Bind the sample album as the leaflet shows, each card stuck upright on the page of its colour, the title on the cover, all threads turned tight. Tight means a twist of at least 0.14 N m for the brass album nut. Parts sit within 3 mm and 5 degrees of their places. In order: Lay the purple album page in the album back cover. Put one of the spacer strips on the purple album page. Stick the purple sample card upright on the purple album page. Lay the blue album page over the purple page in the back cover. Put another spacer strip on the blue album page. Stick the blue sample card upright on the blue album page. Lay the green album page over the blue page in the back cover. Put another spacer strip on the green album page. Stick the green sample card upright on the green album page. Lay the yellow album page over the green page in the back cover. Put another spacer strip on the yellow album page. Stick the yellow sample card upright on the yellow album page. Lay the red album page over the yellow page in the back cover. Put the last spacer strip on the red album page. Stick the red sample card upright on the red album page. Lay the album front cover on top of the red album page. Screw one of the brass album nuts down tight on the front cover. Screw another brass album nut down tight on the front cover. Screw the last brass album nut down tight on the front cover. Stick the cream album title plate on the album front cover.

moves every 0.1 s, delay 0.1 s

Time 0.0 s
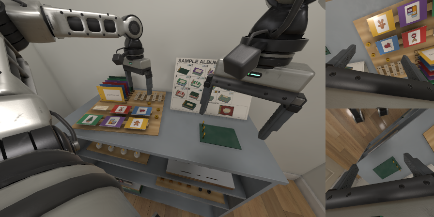C537 R532543292500600500421500562110e585501244 L470555355500600500421500562110e411498313

hold
R500498500 L500498500
R500492500e500492500 L500492500e500492500
R500483500e500483500 L500483500e500483500
R500476500e500477500 L500476500e500477500
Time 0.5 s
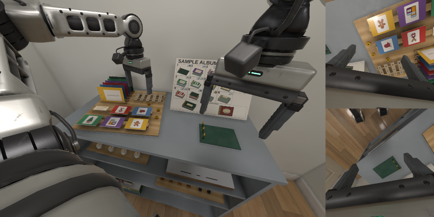C537 R532542292500600500421500562110e585501244 L470554355500600500421500562110e411498313

R500473500e499475500 L500473500e501476499
R500474500e499477500 L500474500e501477499
R500478500e500479500 L500478500e500479500
R500481500e500480500 L500480500e500479500
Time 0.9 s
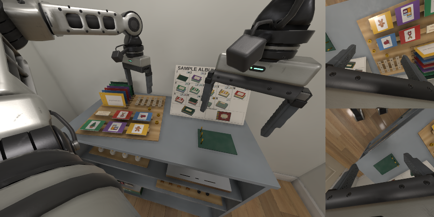C537 R532540292500600500421500562110e584500244 L470553355500600500421500562110e411497313

R500482500e500480500 L500482500e500480500
R500481500e500480500 L500481500e500481500
R500482500e501481500 L500482500e500481501
R500487500e502484501 L500487500e499483501
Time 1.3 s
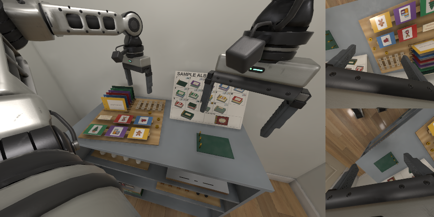C537 R532541292500600500421500562110e585501244 L470554355500600500421500562110e411499313

hold
hold
hold
hold
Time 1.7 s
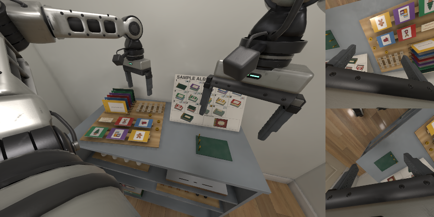C537 R532543292500600500421500562110e585501244 L470555355500600500421500562110e411498313

hold
B500500499
B500500495
L500500500 B500500488
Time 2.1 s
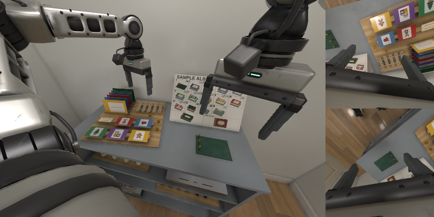C537 R532543292500600500421500562110e585501245 L470555355500600500421500562110e410498313

B500500480
L501500500 B500500472
B500500464
B500500457
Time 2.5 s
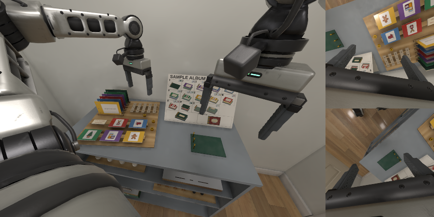C537 R532543292500600500421500562110e585501244 L470555355500600500421500562110e411498313

L501500500 B500500450
R501500499 B500500444
B500500438
B500500433
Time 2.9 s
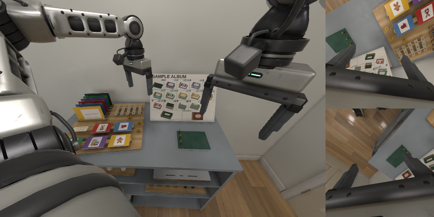C537 R532543291500600500421500562110e585501244 L470555355500600500421500562110e411498314

B500500429
L501499500 B500500425
B500500421
B500500418
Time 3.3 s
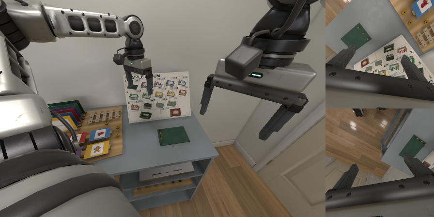C537 R532543291500600500421500562110e584501247 L471555355500600500421500562110e408498311

B500500416
B500500415
B500500415
B500500415
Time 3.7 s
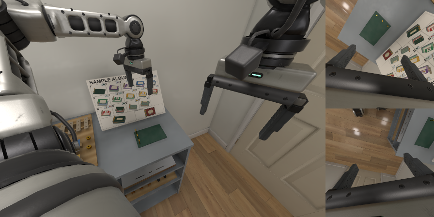C537 R532543291500600500421500562110e584501247 L470555355500600500421500562110e408498311

B500500416
B500500418
B500500420
R500500500 B500500423
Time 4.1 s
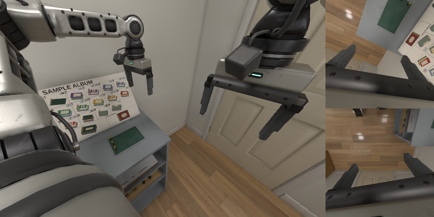C537 R532543291500600500421500562110e584501247 L470555355500600500421500562110e409498311

B500500427
B500500432
B500500437
L499500500 B500500443
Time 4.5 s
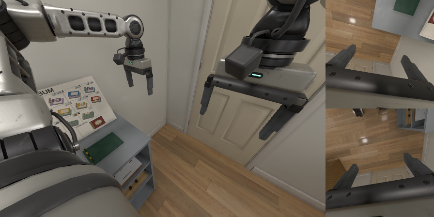C537 R532543291500600500421500562110e585501244 L470555355500600500421500562110e411498314

B500500449
B500500456
B500500462
B500500470
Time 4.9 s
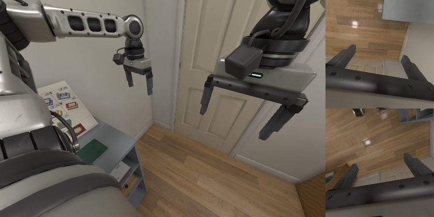C537 R532543291500600500421500562110e585501244 L470555355500600500421500562110e411498314

R499500500 L499500500 B500500478
B500500486
R499500501 B500500493
L499500500 B494500498
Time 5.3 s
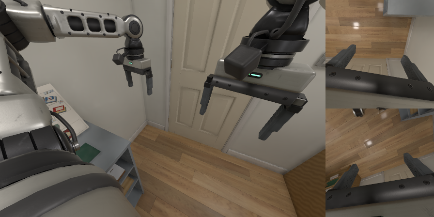C537 R532543292500600500421500562110e585501244 L470555355500600500421500562110e411498314

B481500500
B465500500
B452500500
B444500501
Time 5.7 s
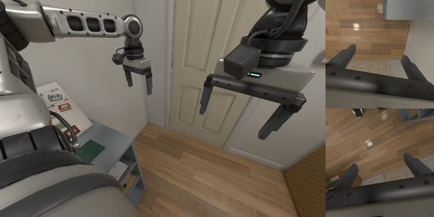C537 R532543292500600500421500562110e587501247 L470555355500600500421500562110e413498316

B442500501
B444500500
R500500500 B451500500
B463500500
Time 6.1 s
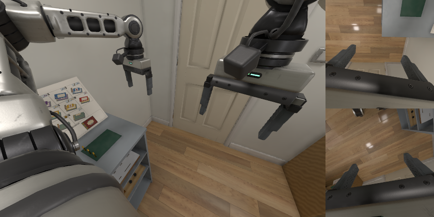C537 R532543292500600500421500562110e585501245 L470555355500600500421500562110e411498314

L501501501 B479500500
B493500501
B501500507
B502500515
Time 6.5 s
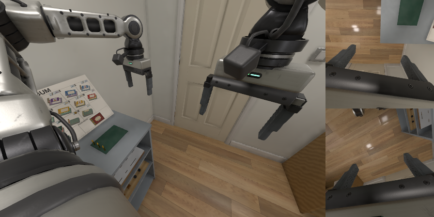C537 R532543292500600500421500562110e585501244 L470555355500600500421500562110e410498313

B501500525
B499500534
R499500500 L499500500 B499500542
L499500500 B499500550
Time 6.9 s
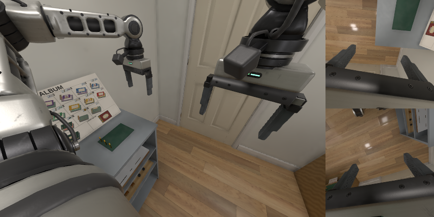C537 R532543292500600500421500562110e585501244 L470555355500600500421500562110e410498313

B500500557
L499500500 B500500564
B500500570
R499500500 L499500500 B500500574
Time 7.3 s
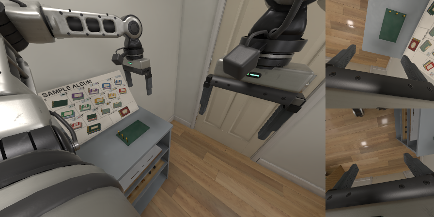C537 R532543292500600500421500562110e585501242 L469555355500600500421500562110e413498315

B500500578
B500500581
B500500583
B500500583
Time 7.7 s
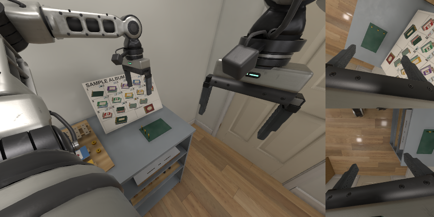C537 R532543292500600500421500562110e585501245 L469555355500600500421500562110e410498313

B500500583
B500500582
B500500580
B500500576
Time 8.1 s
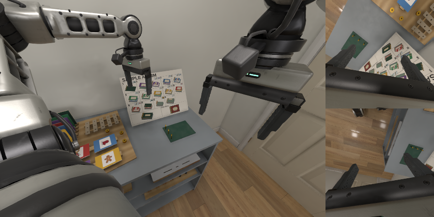C537 R532543292500600500421500562110e585501242 L469555355501600500421500562110e413499315

B500500572
B500500566
B500500560
B500500553
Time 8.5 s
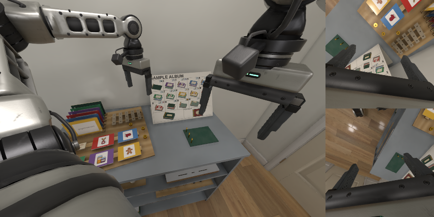C537 R532543292500600500421500562110e585501245 L469555355501600500421500562110e410499313

L501500500 B500500546
R501500500 B500500538
B500500529
L501500500 B500500520
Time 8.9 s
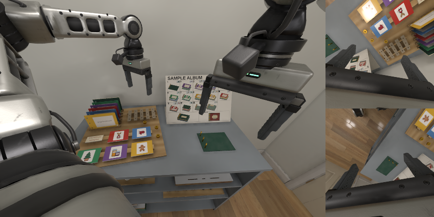C537 R532543292500600500421500562110e585501245 L470555355500600500421500562110e410498313

B500500510
R501500500 L501500500
hold
hold
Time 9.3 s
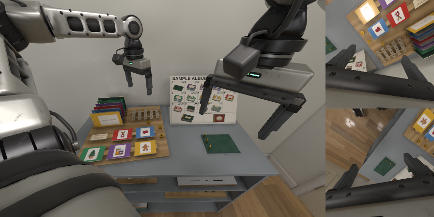C537 R532543292500600500421500562110e585501244 L470555355500600500421500562110e410498313

hold
L500500500
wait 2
R500502499499503502460 L496499501501501500500
R500504498497508504460 L490497503501503501500
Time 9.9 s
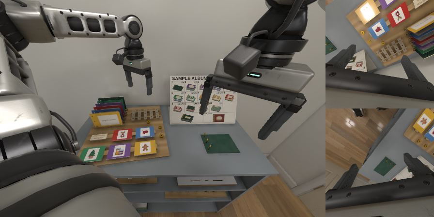C537 R532543291498600499423499564080e585501244 L469555355500600501422500563110e410498313

R499507497493516507460 L480495506502505502500
R499510496489523509460 L470492508503507503500
R498513494484532512467 L458491509504511504500
R497513493481537513500 L452491508504512504500
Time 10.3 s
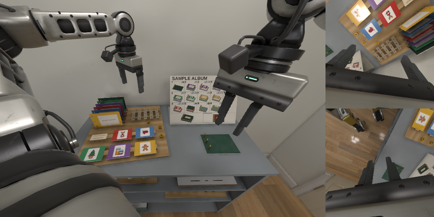C537 R531548289480597485453504588022e588506244 L454551359496600506431493572110e403504310

R498510495484530510500 L462494505502510503500
R499505498489519506500 L475497502501506502500
R500504499492513504500 L482499500500504502500e493524501
R499503498492512503500 L484499500500504502500
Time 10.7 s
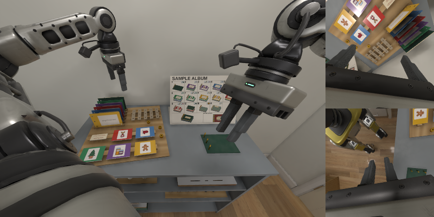C537 R531550288467592477477515596022e591511244 L445550359495600508437491577110e396517309

R499503498492512503500 L484499500500504502500
R499503499492512503500e503502497 L484499500500504501500e496518499
R499504499490514504500 L483500499500505501500e493500491
R499504499485520505500 L475501498500507501500
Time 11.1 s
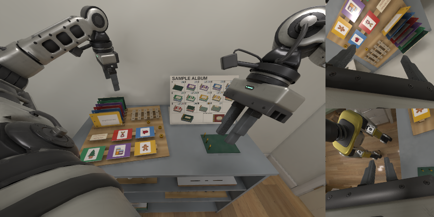C537 R530551288456585472497530595022e593512242 L437550359494599508444490582110e394523308

R499505498480525506500 L468503496500508501500
R500506499476528507500 L464506493499510500500
R500506500471531507500 L461511491497513499500
R501506501465534507500 L459516489496515498500
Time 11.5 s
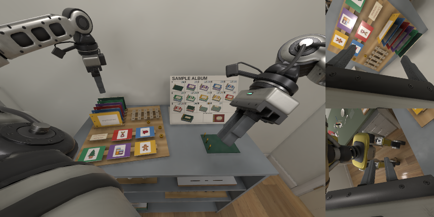C537 R530554287437570466526559576022e596519241 L423552357495600507456491589110e388513293

R503506503461534507500 L462521487496517498500
R505506504459532507500e508516494 L469523486496517497500
R507506506458530507500e508514492 L478522487497515496500
R508506508456528507500 L485518490498511497500
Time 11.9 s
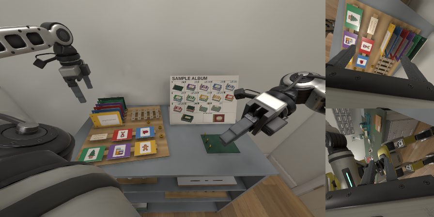C537 R532556289415542468541591512022e600526238 L410561352501600503478498597110e384511282

R511508509455526508500 L491512494498508498500
R513509510454523509500 L496507497498505499500
R516510510452521510500
R518512511452519511500
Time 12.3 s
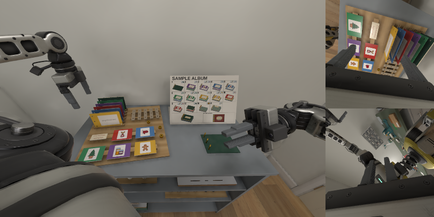C537 R537560293402512482521577440022e603534234 L407565350504600500486500599110e383512281

R520514511451517512500e504516493 L500500500
R522516511451514514500
R525519511451513515500
R527522510452511517500
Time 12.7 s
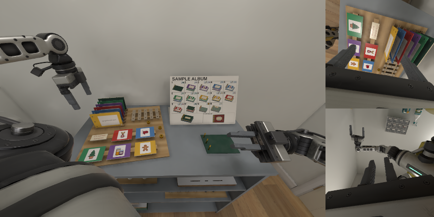C537 R547567298401487505492519402022e604543230 L407566350503600500486500599110e383512281

R528524508452510519500
R528525506455508520500e503517489
R525522504463506518500e502513491
R520517503473505514500
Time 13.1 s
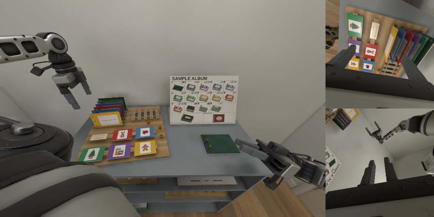C537 R559576301409472531485453413022e605549226 L407565350503600500486500599110e383512281

R513512502482503509500
R507508501490501505500
R503503500496501502500
L500500500
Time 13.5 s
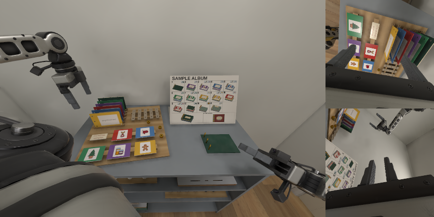C537 R563580301413470539488437423022e606551224 L407565350503600500486500599110e383512281

R500500500500500500500
hold
hold
L499497513501500499460
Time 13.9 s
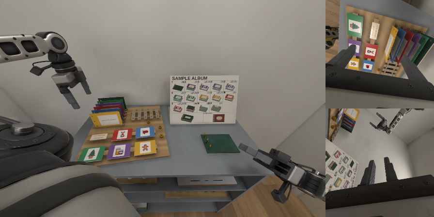C537 R563580301413470539488437423022e606551224 L407565350503600500486500599110e383512281

L498496528501500498460
L498504541500500496460
L497513547500500496460
L497522549501500496468
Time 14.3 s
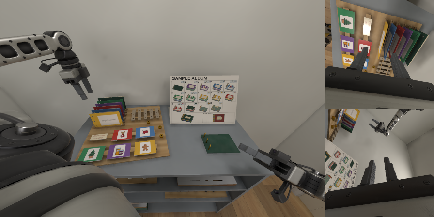C537 R563580301413470539488437423022e606551224 L406566365508600501486501599030e387518294

L497528547501500496500
L497534542501500495500
L498537536502500496500
L498531527502501497500
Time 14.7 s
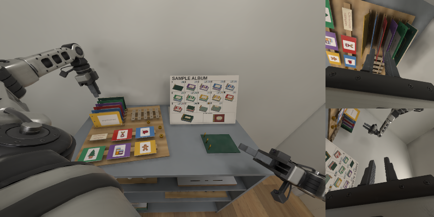C537 R563580301413470539488437423022e606551224 L405580383515599501486501599023e395530310

L499521517
L500510508501500499500
L500503503
hold
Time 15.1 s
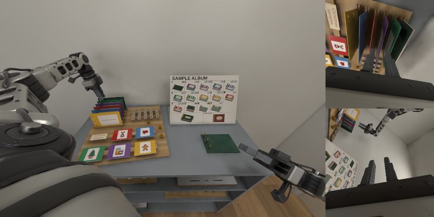C537 R563580301413470539488437423022e606551224 L405585387518598502486500599023e399534314

hold
L502503501
L504506501
L507512502
L510517503
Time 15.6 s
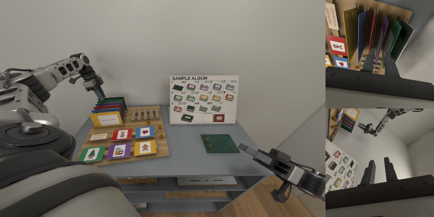C537 R563580301413470539488437423022e606551224 L406588388517598502486500599023e399535314

L510521503
L509521502
L505520501
L502517501
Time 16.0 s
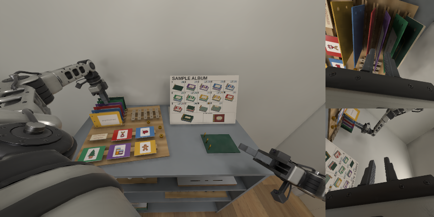C537 R563580301413470539488437423022e606551224 L410596389517598502486500599023e401537315

L500512501
L500508500
hold
L500501500500500501500
